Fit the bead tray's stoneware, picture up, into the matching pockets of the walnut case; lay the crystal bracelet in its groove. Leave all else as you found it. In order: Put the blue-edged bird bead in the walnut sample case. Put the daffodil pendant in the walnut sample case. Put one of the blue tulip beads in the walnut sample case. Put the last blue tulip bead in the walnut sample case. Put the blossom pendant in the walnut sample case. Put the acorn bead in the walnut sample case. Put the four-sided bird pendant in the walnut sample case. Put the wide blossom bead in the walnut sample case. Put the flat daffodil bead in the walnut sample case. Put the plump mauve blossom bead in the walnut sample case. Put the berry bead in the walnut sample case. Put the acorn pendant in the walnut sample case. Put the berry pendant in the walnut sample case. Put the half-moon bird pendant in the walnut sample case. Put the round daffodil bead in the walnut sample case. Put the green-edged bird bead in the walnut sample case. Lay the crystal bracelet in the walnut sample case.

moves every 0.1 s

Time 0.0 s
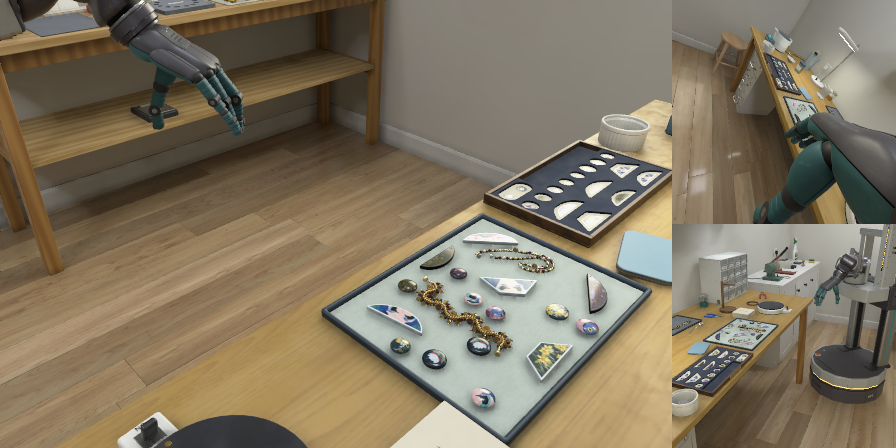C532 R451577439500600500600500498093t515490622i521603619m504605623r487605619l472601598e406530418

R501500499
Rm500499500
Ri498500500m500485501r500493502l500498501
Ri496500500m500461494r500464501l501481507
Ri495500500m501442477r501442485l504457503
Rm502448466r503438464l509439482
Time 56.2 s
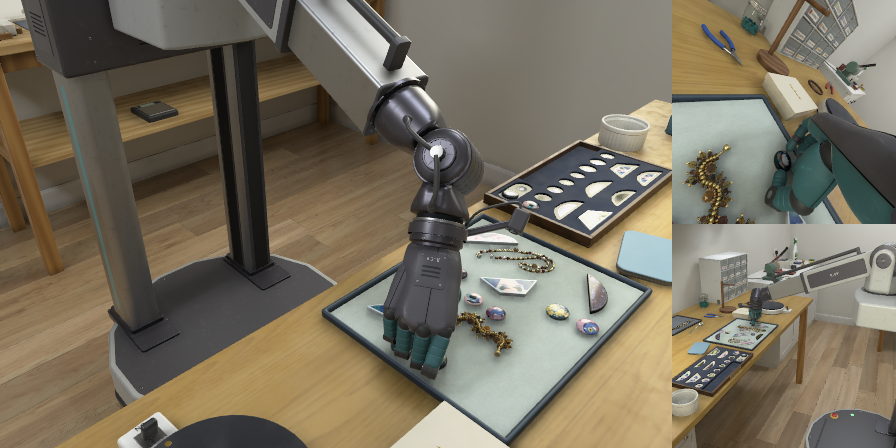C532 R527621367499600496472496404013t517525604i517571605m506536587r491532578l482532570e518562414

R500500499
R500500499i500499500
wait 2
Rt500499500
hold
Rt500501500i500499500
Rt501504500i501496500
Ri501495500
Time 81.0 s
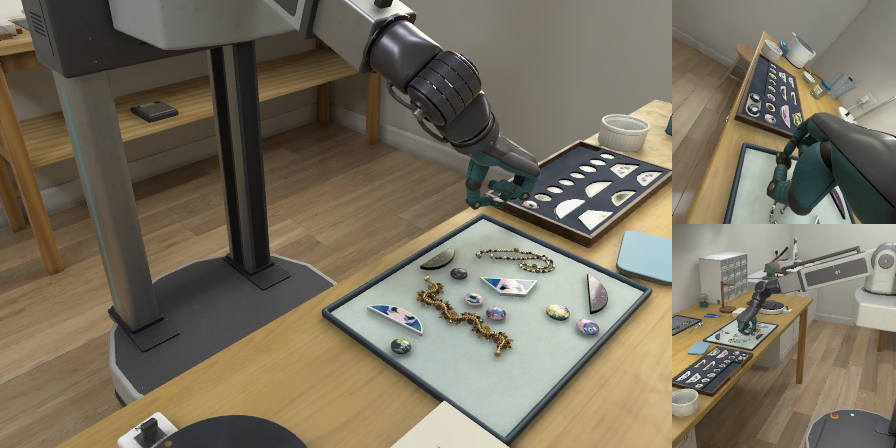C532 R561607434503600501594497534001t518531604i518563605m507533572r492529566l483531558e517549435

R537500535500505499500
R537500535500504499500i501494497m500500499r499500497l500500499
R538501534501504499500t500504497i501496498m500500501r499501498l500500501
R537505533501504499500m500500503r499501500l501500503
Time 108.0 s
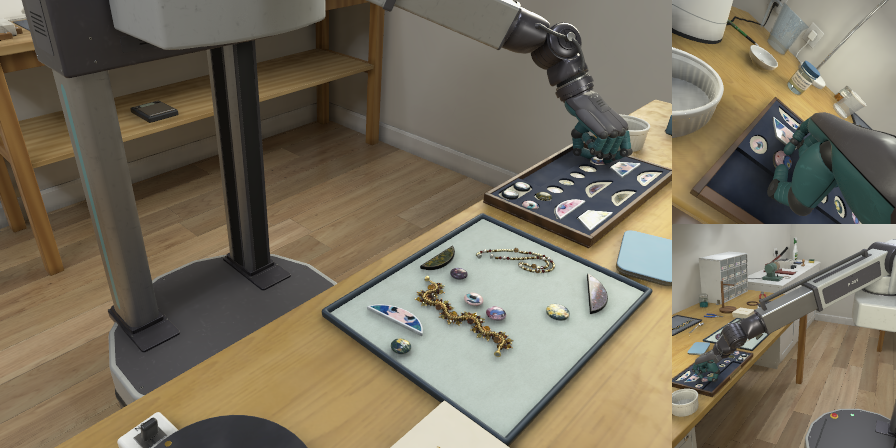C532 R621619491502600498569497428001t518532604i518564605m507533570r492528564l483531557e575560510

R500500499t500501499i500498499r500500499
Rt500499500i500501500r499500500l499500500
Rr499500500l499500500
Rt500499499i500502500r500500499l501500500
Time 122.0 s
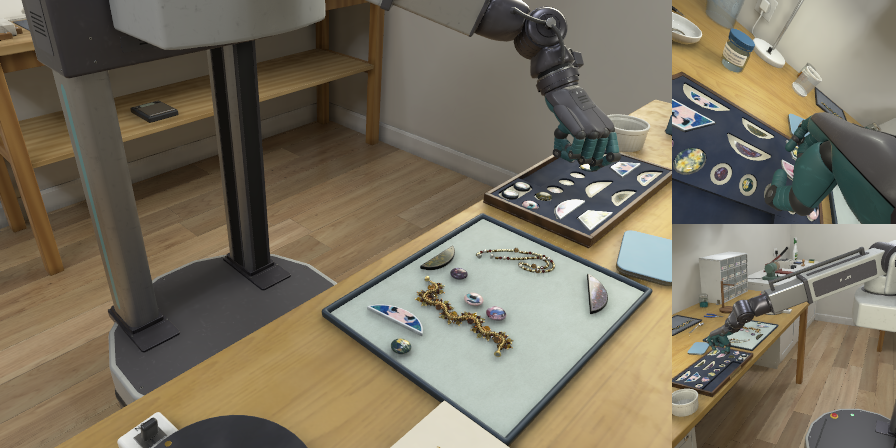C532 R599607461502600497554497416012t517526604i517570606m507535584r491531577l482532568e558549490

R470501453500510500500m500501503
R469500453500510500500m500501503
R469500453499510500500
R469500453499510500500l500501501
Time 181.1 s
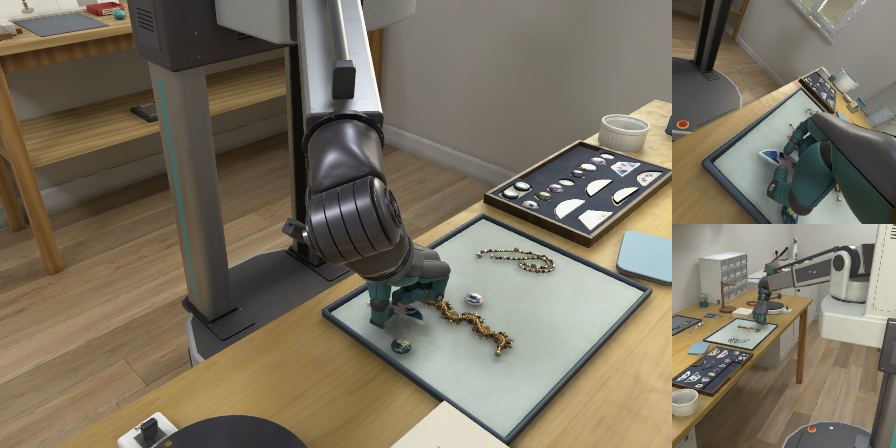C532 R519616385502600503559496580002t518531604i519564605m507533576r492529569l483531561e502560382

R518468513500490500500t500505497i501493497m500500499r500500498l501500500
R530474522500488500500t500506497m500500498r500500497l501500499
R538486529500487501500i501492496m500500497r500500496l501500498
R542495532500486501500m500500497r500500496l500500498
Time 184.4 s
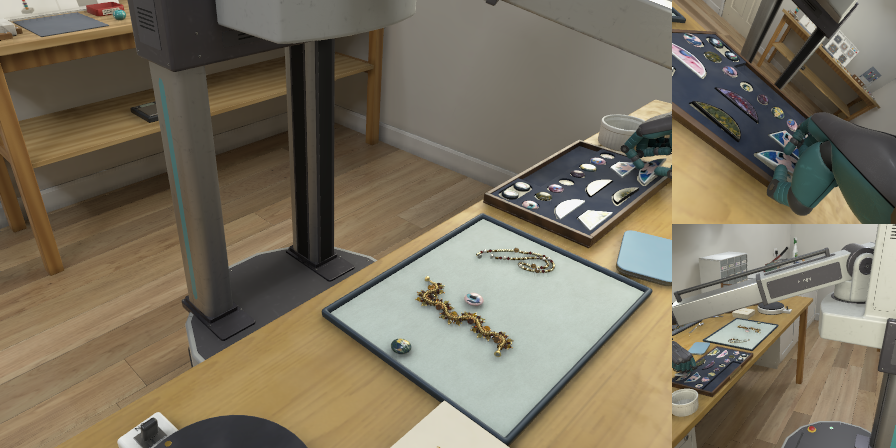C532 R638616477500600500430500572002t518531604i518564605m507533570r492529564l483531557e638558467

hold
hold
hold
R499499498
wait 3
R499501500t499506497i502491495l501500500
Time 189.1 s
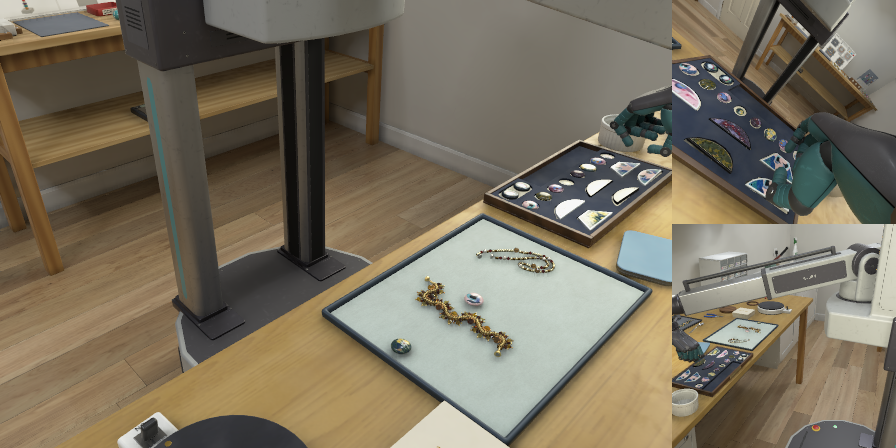C532 R628605477500600500431499572009t518528604i518567605m507536586r491531578l481532570e627548467

B466467500
B470471500
B478479500
B489489500
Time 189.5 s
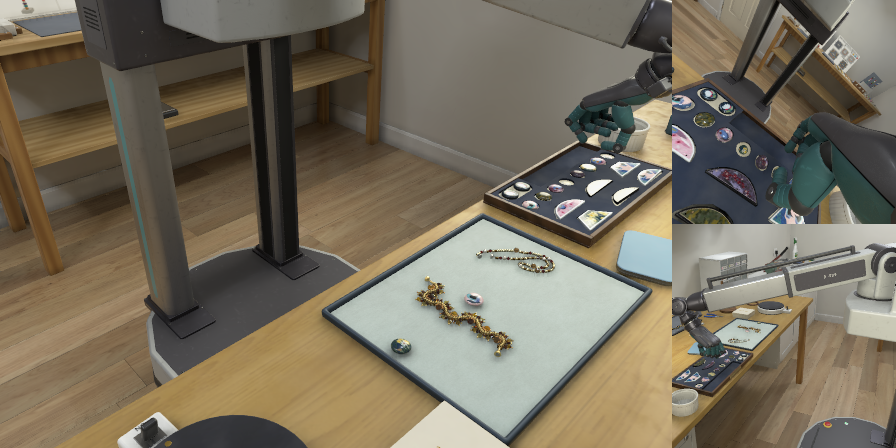C532 R610604478500600500431500572009t518528604i518567605m507536586r491531578l481532570e610548469

R502501499
hold
hold
hold
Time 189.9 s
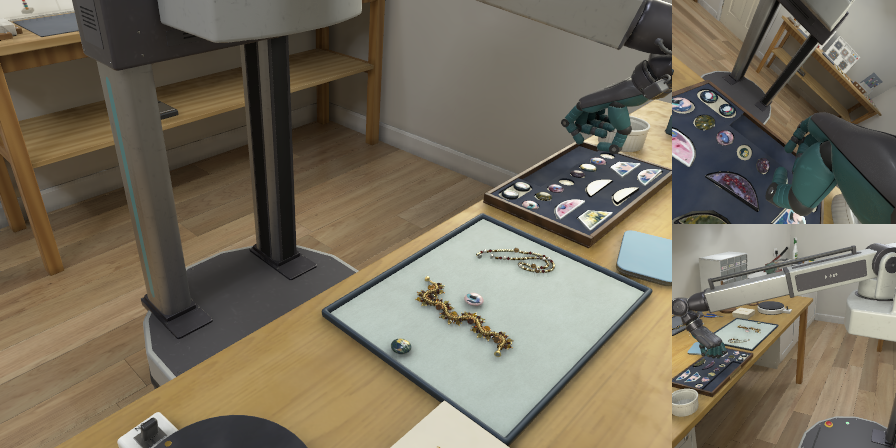C532 R610605478500600500431500572009t518528604i518567605m507536586r491531578l481532570e609548469

hold
hold
hold
R493500492500506500500t500498500i499502500
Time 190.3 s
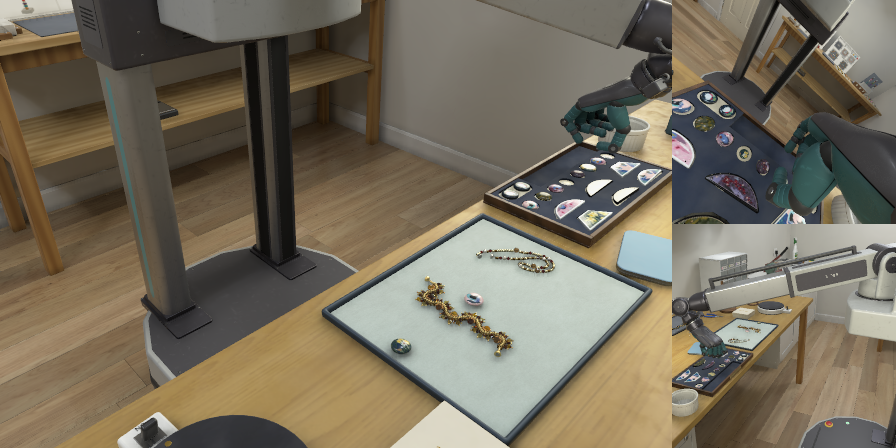C532 R609605478500600500431500573009t518528604i518567605m507536586r491531578l481532570e609548469

R486500483500513500500
R478500474501520500500
R473501468501525500500
R470501464500529500500
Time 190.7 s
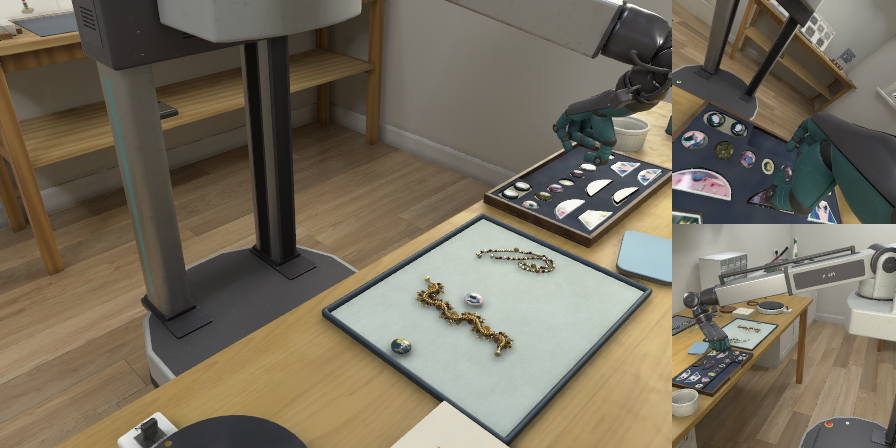C532 R600605467500600501458499591011t518526604i517569605m507536586r491531578l481532570e596548456

R468501463500530500500
R468500462501530500500
R468500462501530500500
R468501462500530500500
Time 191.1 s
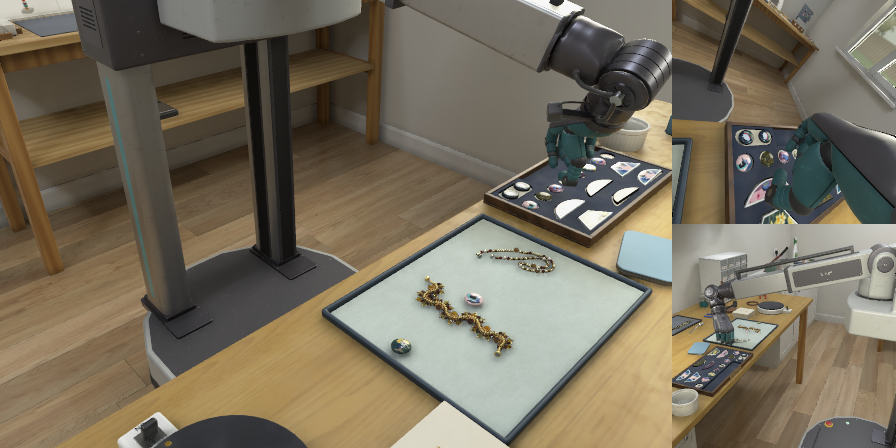C532 R586605451500600502502498600011t518526604i517569605m507536586r491531578l481532570e573549439

R468501462500530500500
R468501462500530500500
R468501462500530500500
R467501463500530500500
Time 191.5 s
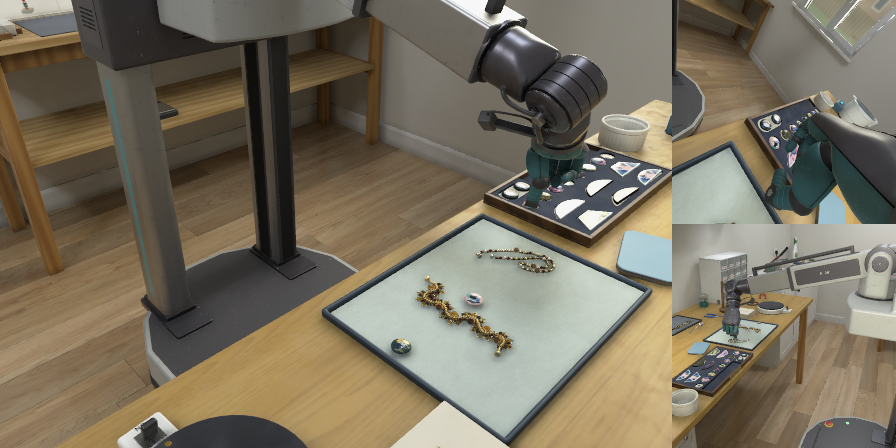C532 R573606435501600502546498589011t518526604i517569605m507536586r491531578l481532570e550549426

R468501463500530500500
R468501463500530500500
R468501462500530500500
R468501463499530500500
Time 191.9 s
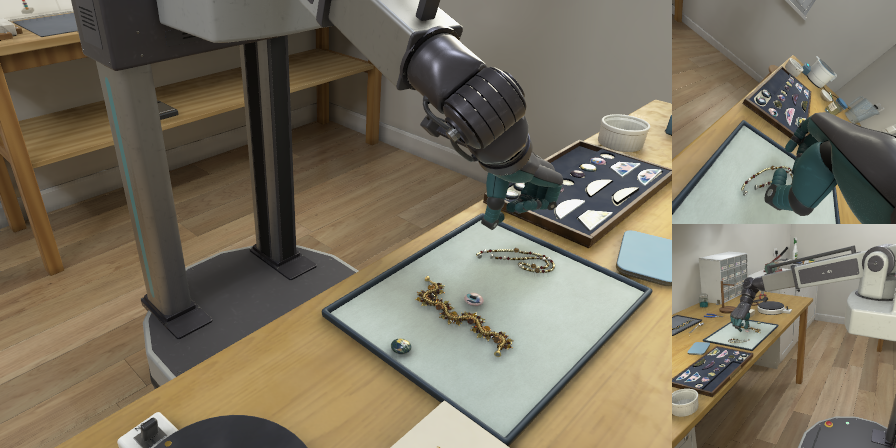C532 R559606419502600502581497559011t518526604i517569605m507536586r491531578l481532570e528549419

R469501463499530501500
R469500463499529500500
R469501463499530500500
R469501463500530500500
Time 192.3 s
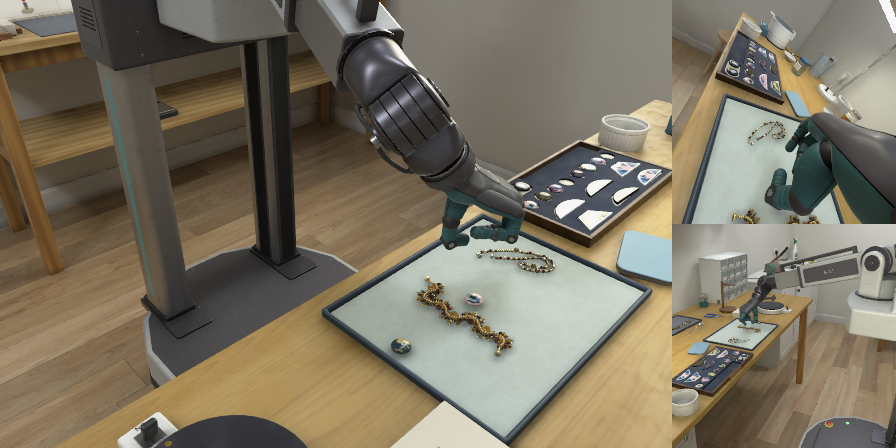C532 R545606403503600501598497518011t518526604i517569605m507536586r491531578l481532570e510549415

R469501463500530500500
R468501463499530500500
R469502463499530501500
R470502463499530501500
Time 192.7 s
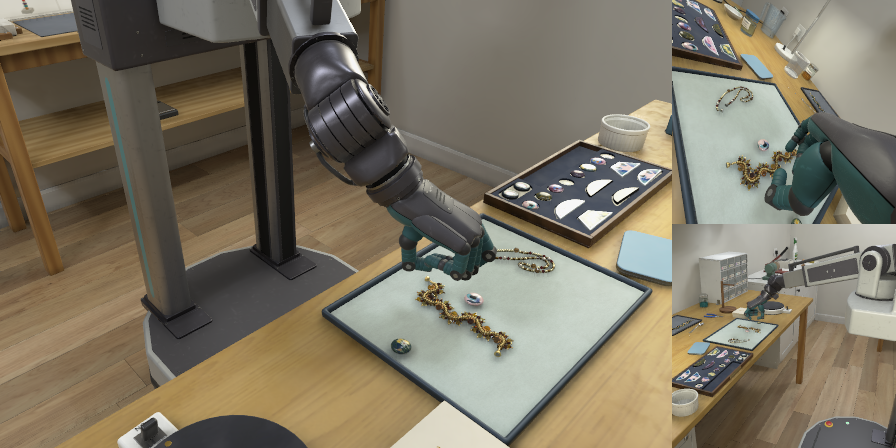C532 R531607387503600501596497473011t518526604i517569605m507536586r491531578l481532570e496549413

R470503463499530501500
R470507465499530501500
R474513468499528501500
R483520478498522501500
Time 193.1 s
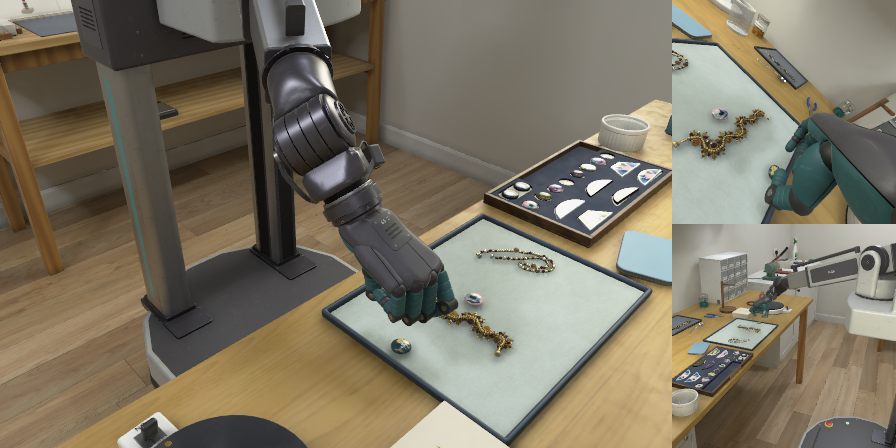C532 R519611373503600499576497435011t518526604i517569605m507536586r491531578l481532570e489552411

R493524489498516501500
R498518496
R501509499499502501500
hold
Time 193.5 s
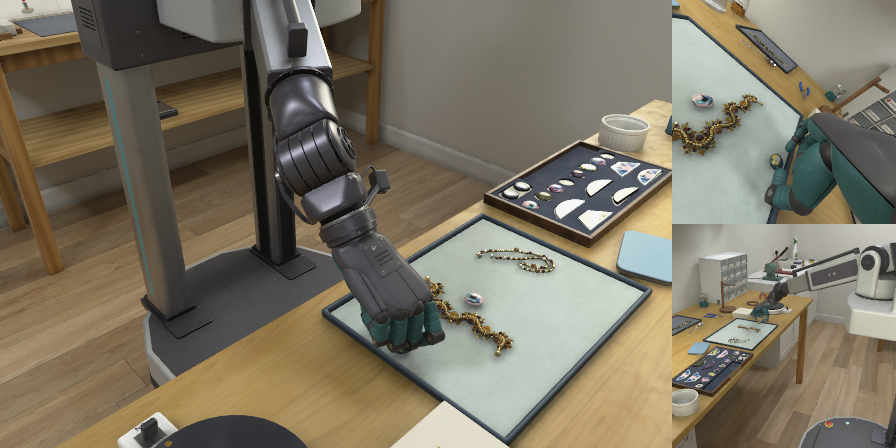C532 R518617371503600498569496428011t518526604i517569605m507536586r491531578l481532570e489558412

R501501500500500500500
R501501500
hold
hold
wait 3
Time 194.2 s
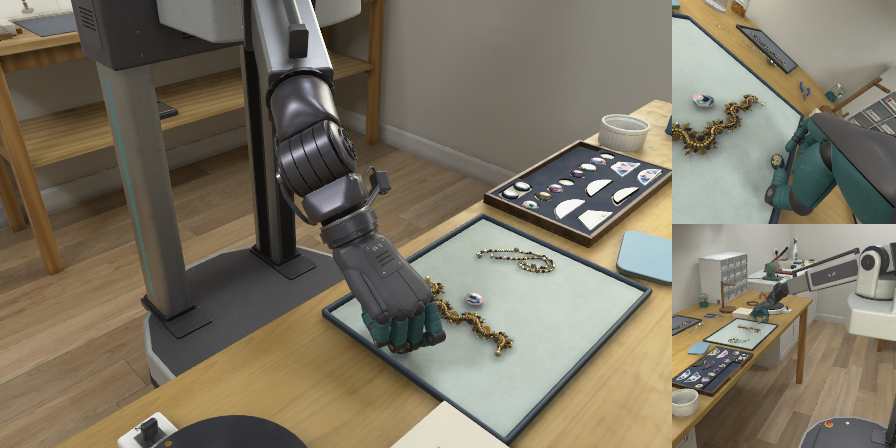C532 R518617371503600498569496428011t518526604i517569605m507536586r491531578l481532570e489558412

hold
R501501500
hold
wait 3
R502502499
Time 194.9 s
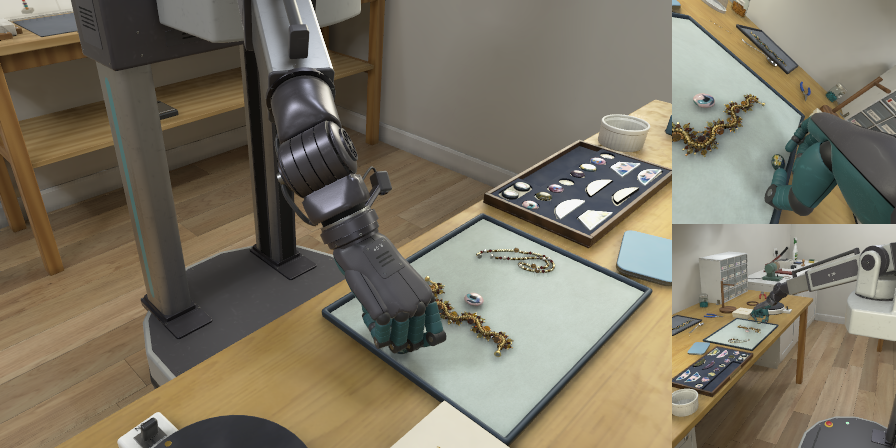C532 R518618371503600498569496428011t518526604i517569605m507536586r491531578l481532570e489559412

R502505499
R501506499
R500506499
R500506499
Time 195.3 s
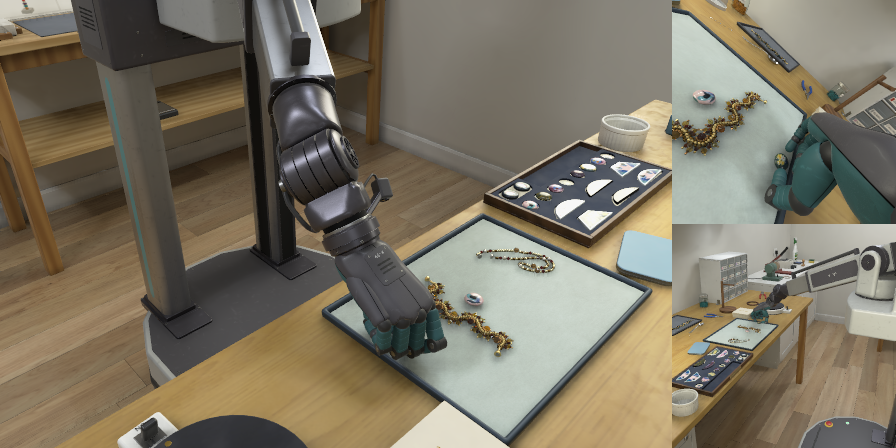C532 R519620371503600498569496428011t518526604i517569605m507536586r491531578l481532570e490560412

R500506500
R501504500
R501502500
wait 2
Rt500503500i500497500
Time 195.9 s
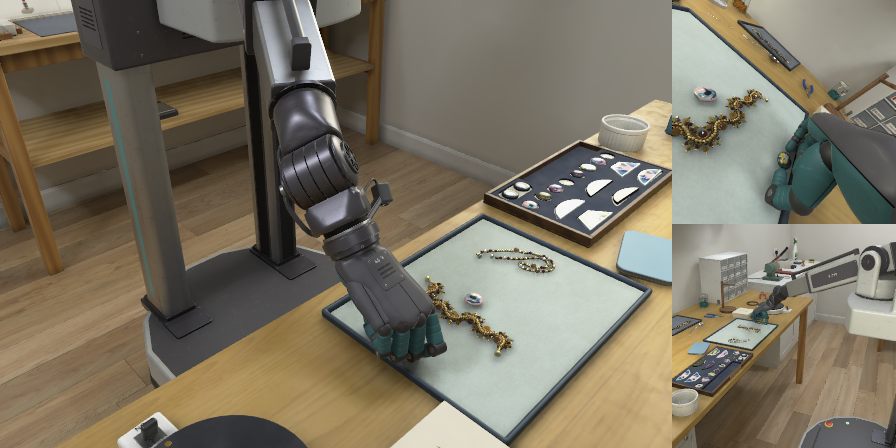C532 R519621371503600498569496428011t517526604i517569605m507536586r491531578l481532570e490562412

R500500499t500505500i501495500
hold
Ri501495499
Rt500497500i500499500
Rt500500499i500497498m500500499r500500499l501500499
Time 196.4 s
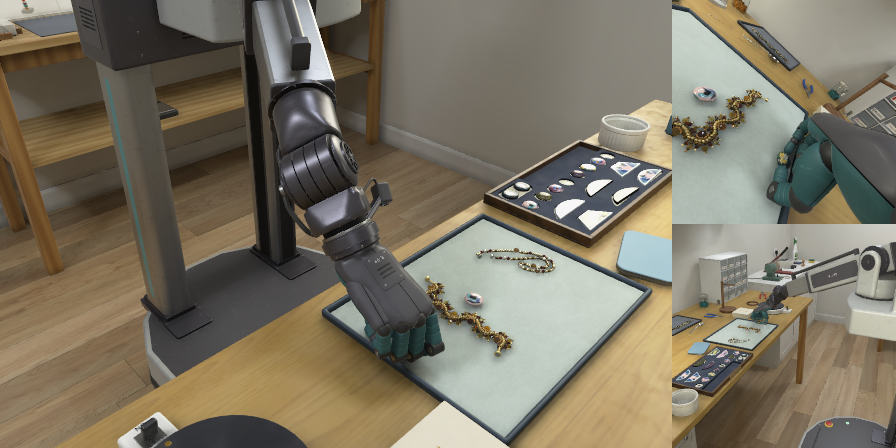C532 R519621371503600498569496428006t517529604i518565605m507536586r491531578l481532570e490562412

Rt500502498i500497498m500499496r500499496l502499497
Rt500503499m500498496l502499496
Rt501504499i501496499m500498496r500499496
Rm500498496r500499496l501500497
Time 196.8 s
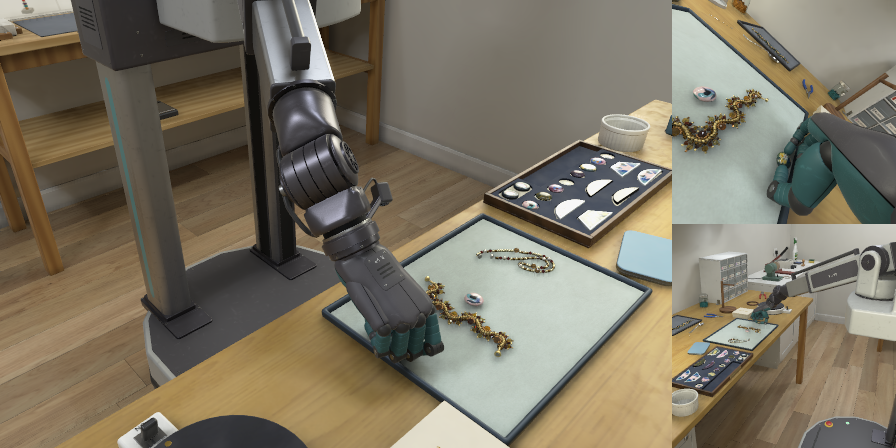C532 R519621371503600498569496428003t518530603i518563604m507534582r491530575l483531567e490562412

Rt500503500m500499496r500499496l501500497
Rr500499496l501500497
R501501500i500496498m500500497r500499496
Rr500500497
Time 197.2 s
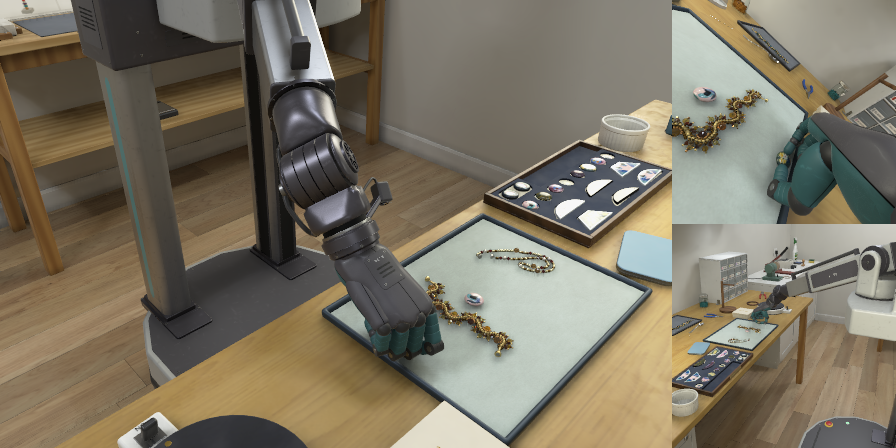C532 R519621371503600498569496428002t518531604i519563604m507534578r492529571l483531563e490562412

hold
hold
hold
hold
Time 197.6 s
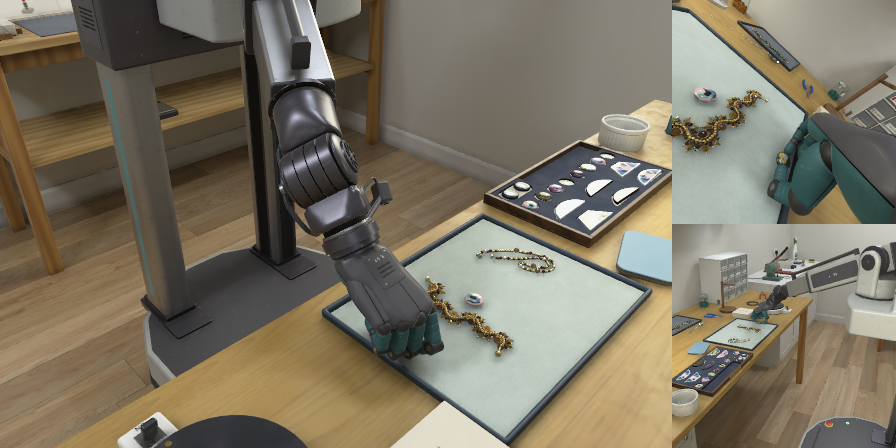C532 R519621371503600498569496428002t518532604i518563604m507534577r492529570l483531562e490562412

R500500499
hold
R501500500
R501499500t500503498i501495499r500500498
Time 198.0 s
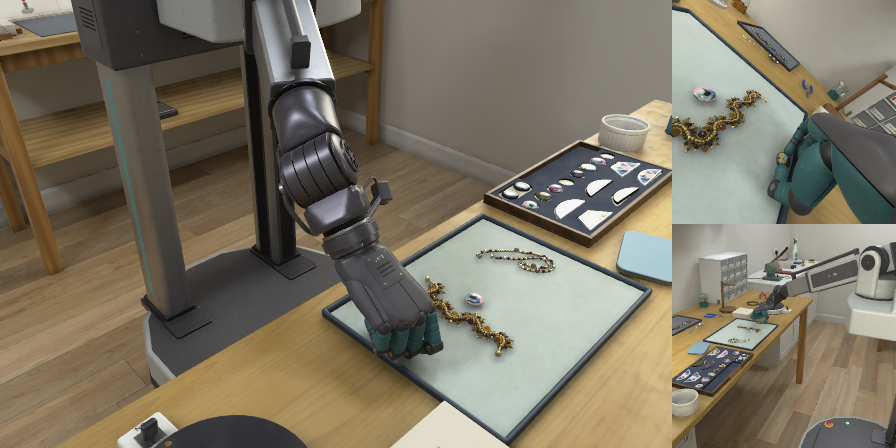C532 R519621371503600498569496428001t518532604i518562604m507534577r492529570l483531562e490561412

R500497499
R500491499
R501483501t500504498i501494498m500500499r500500497l501500500
R507474508t500505497i501494497m500499497l501500499
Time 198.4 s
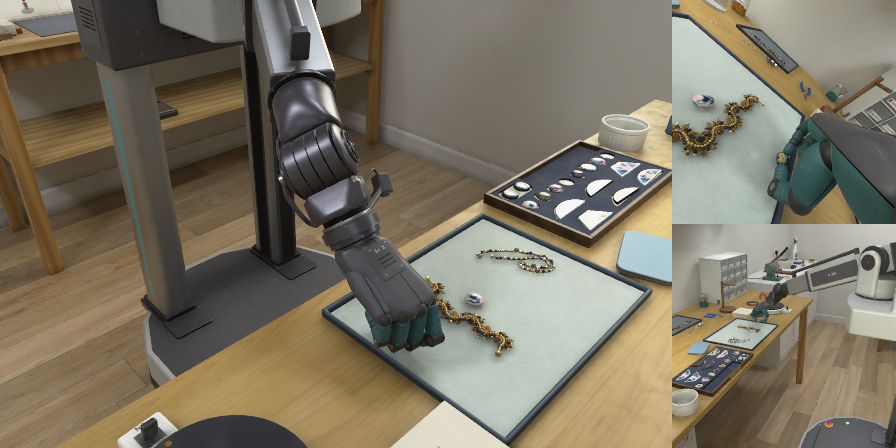C532 R519617371503600498569496428001t518532604i519562605m507533577r492529570l483531562e490558412

R514470516i501493496m500499496r500500496l501500498
R523478527t500506496m500499496r500499496l501500497
R529488535
R532496539m500500497r499500496l500500498
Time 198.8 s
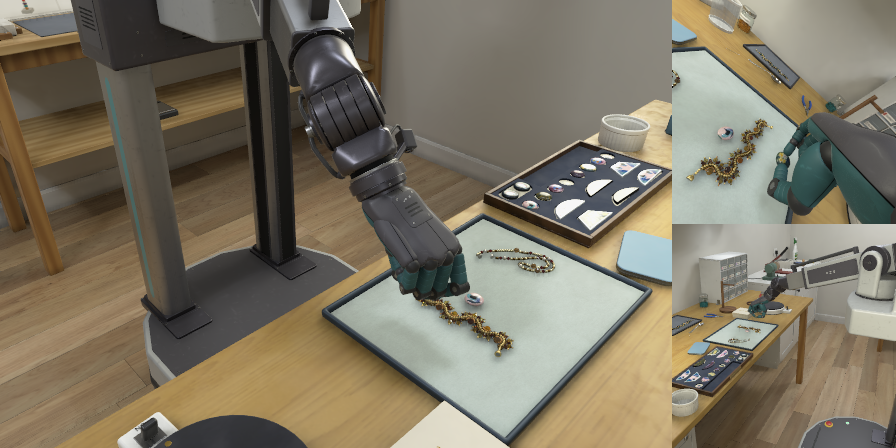C532 R528607382502600497569496428000t518532604i518562605m507532572r492529566l483531559e497549423

R533500540
R533501540
R533500539
R533500539
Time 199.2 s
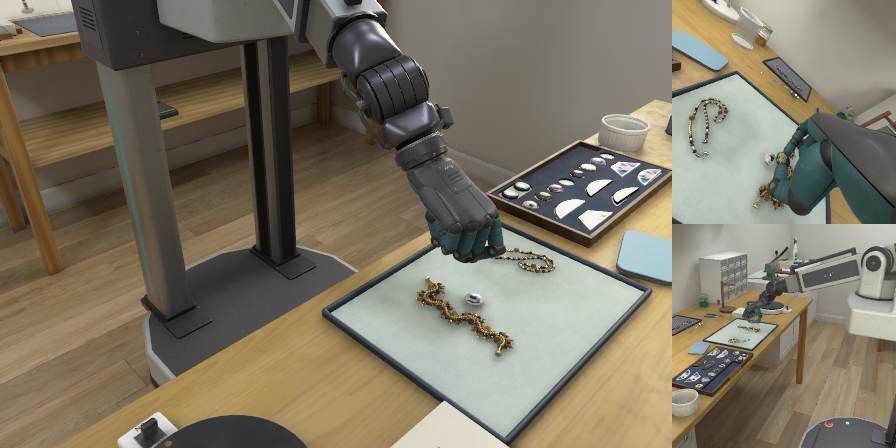C532 R542607400502600497569496428000t518532604i518562605m507533570r492529564l482531557e508549439

R533501539
R533501540
R533500540
R533500539
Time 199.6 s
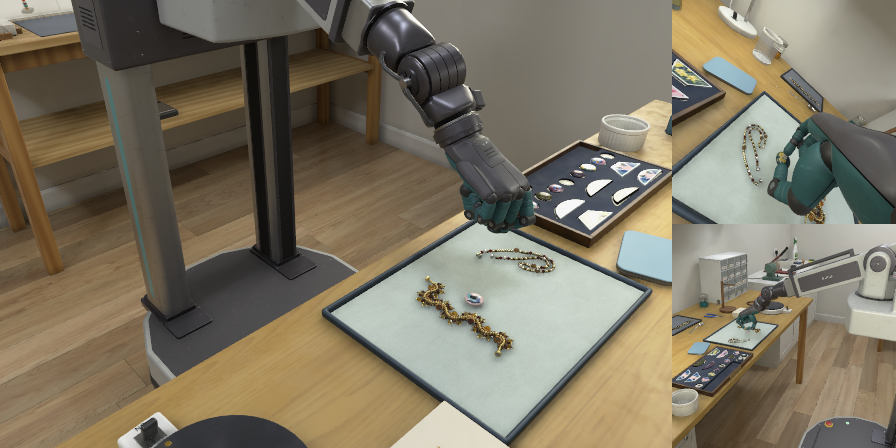C532 R556607417502600497569496428000t518533604i518562605m507533570r492529564l482531557e518548454

R533500539
R533500539
R533500540
R533501540
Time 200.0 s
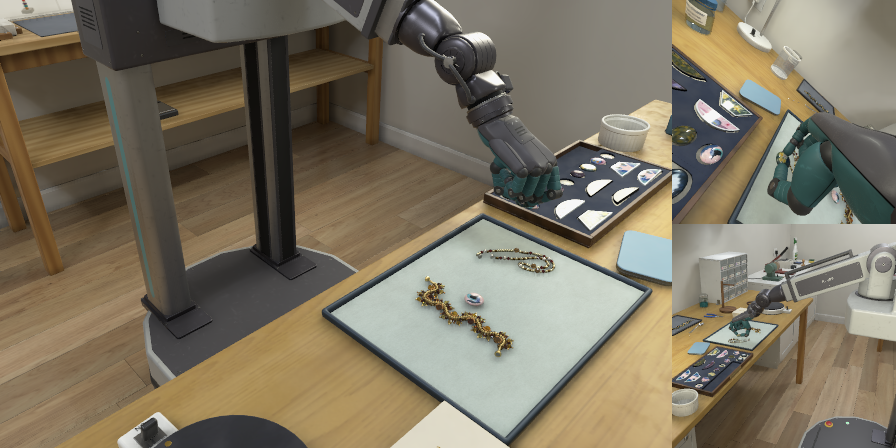C532 R570607434502600497569496428000t518533604i518562605m507533570r492529564l482531557e529548468

R533501539
R533500539
R532500539
R532500540
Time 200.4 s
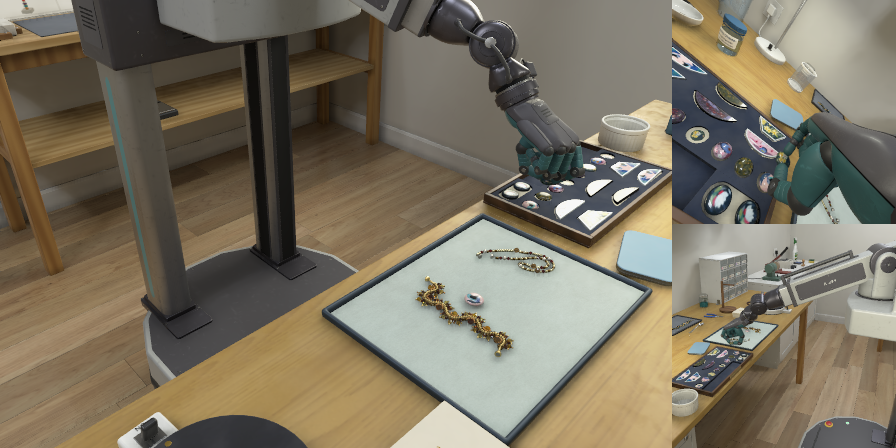C532 R584607452502600497569496427000t518533604i518562605m507533570r492529564l482531557e541548482

R533501539
R532505538
R529510535
R520517524501499500500
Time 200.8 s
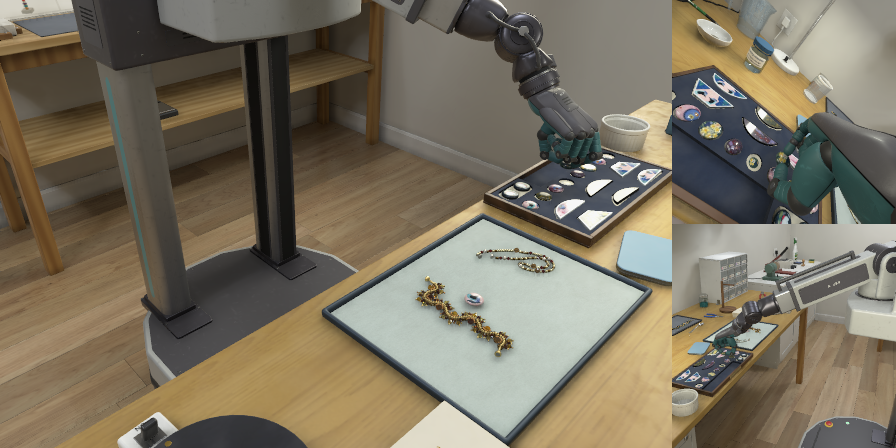C532 R597609468502600497569496427000t518533604i518562605m507533570r492529564l482531557e553550495

R510522512
R503517503
R501508500
R500503499
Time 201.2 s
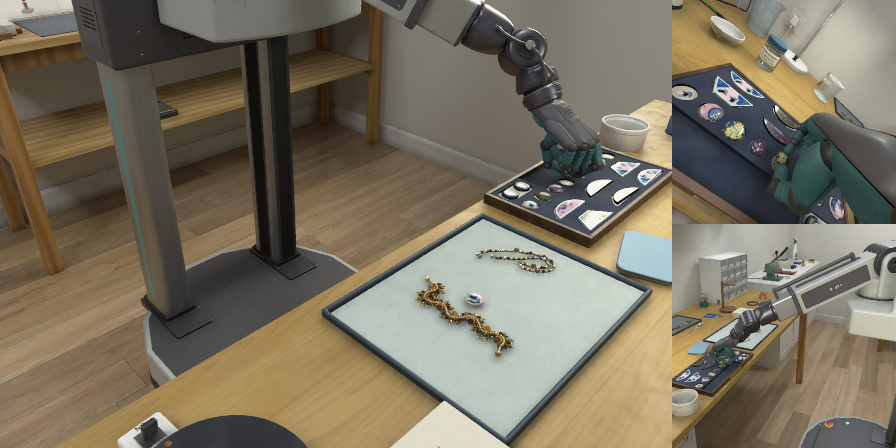C532 R600616472502600497569496428000t518533604i518562605m507533570r492529564l482531557e556556497

hold
hold
R499500498
Rt499505497m500500499r500500498l501500500
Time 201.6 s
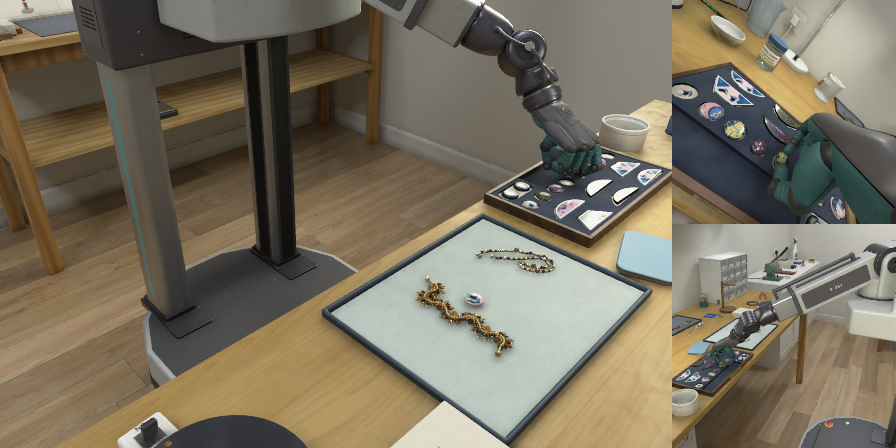C532 R600616472502600497569497428000t518533604i518562605m507533570r492529564l482531557e556556497

hold
hold
hold
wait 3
R499501498
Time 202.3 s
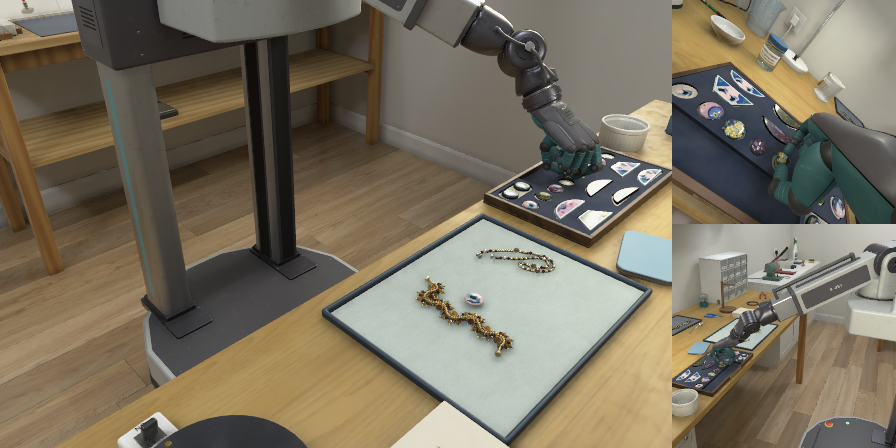C532 R600616472502600497569497428000t518533604i518562605m507533570r492529564l483531557e556556497

R498503497
R498504497
R499505499
R500504499
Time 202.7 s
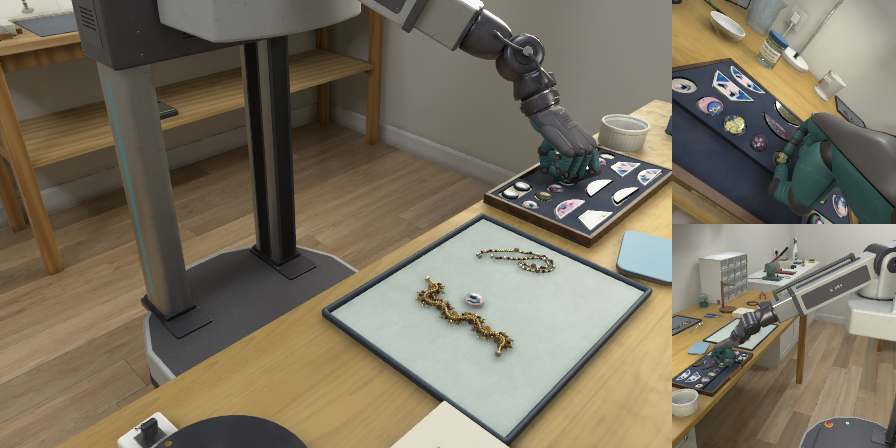C532 R599618471502600497569497428000t518533604i518562605m507533570r492529564l483531557e555558496

hold
hold
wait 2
R501499500
hold
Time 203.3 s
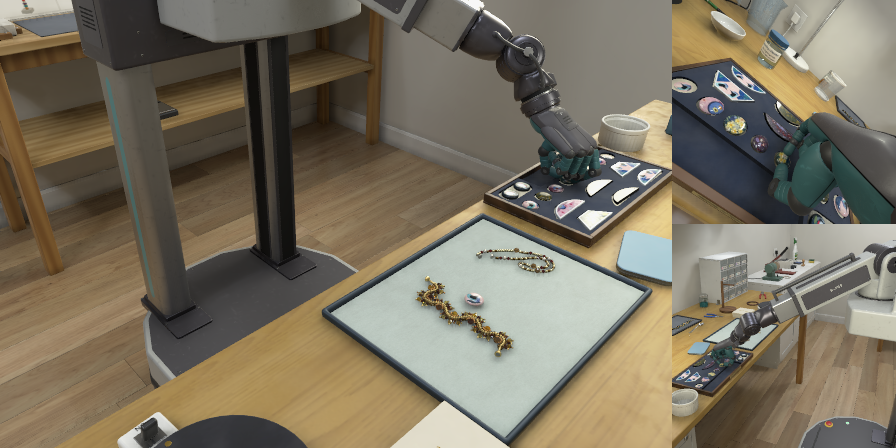C532 R600618471502600497569497428000t518533604i518562605m507533570r492529564l483531557e555558496

R501499500
R500501500
R500503499
hold
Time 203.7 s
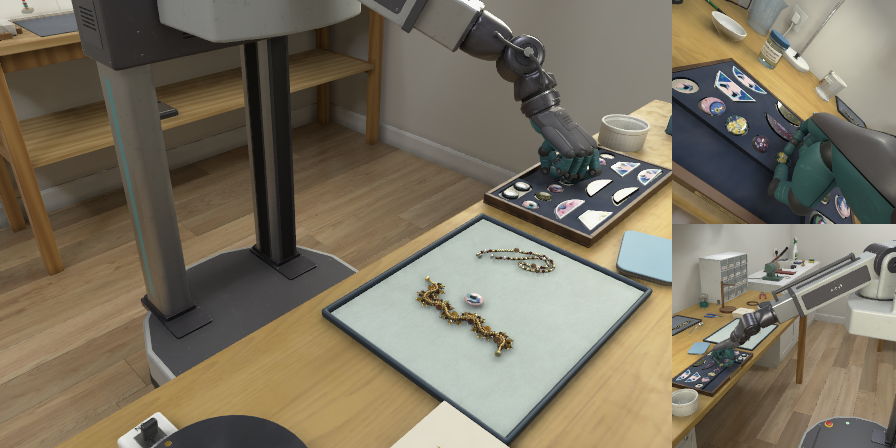C532 R600619472502600497569497428000t518533604i518562605m507533570r492529564l483531557e556558497

R500500499
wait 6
Rt499505497
Rt500502499i501496499r500500499
Rt500499500i500501500r500501500l501500500
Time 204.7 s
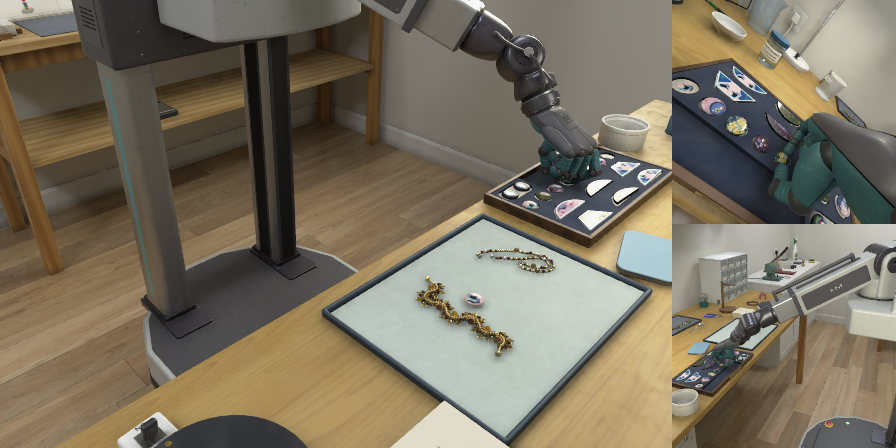C532 R600619472502600497569497428000t518532604i518562605m507533570r492529564l483531557e556558497

Rr499500500l499500500
Rt500499500r499500500l499500500
Rt500499500i500502500r500500499l500500501
Rt500498500l501500500
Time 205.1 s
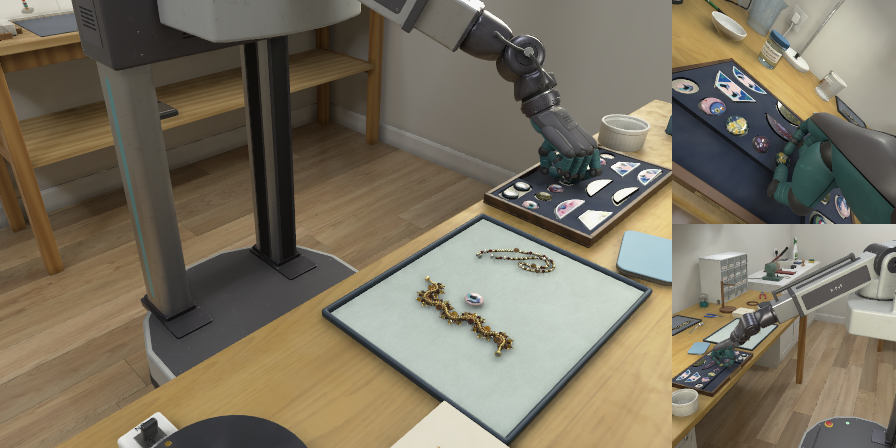C532 R600619472502600497569497428002t518531604i518564605m507533570r492529564l482531557e556558497

Rt500496501i499503501
Rt500497500i499503501
R500500498t500497500i499503501
R501500497
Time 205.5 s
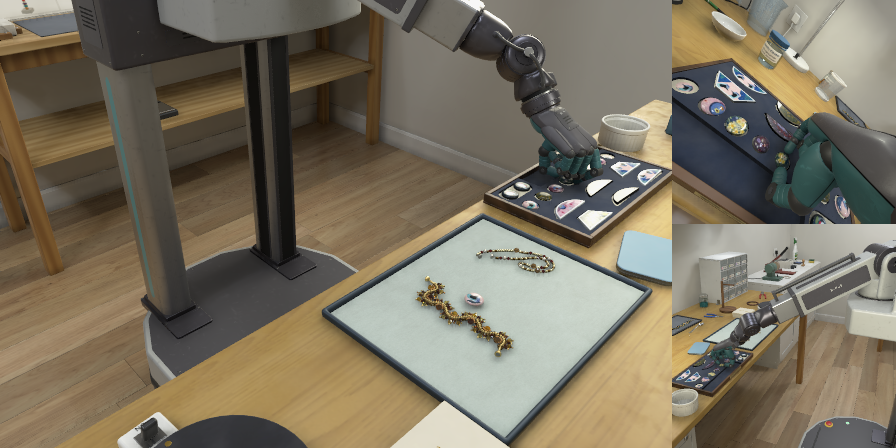C532 R600618472502600497569497428007t518528604i518566605m507533570r492529564l482531556e556558497

R502500496t500501500i499502501
hold
hold
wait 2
R500499499
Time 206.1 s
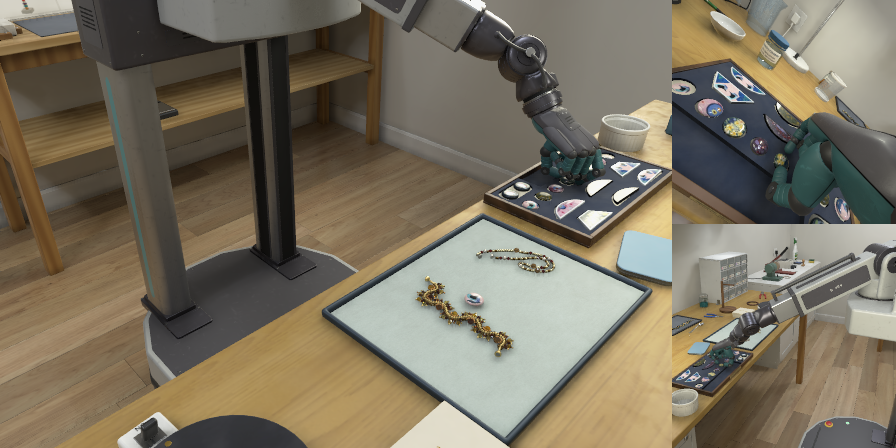C532 R600618471502600497569497428006t518529604i518567606m507533570r492529564l482531556e556558496

R499491499t500496500i499505500m500500505r500500503l500500502
R498481496m500501510l500500508
R490476486501502500500i500502499m499502511r499501510l501499508
R482476475500503500500t499499500m499502510r499501507l500501507
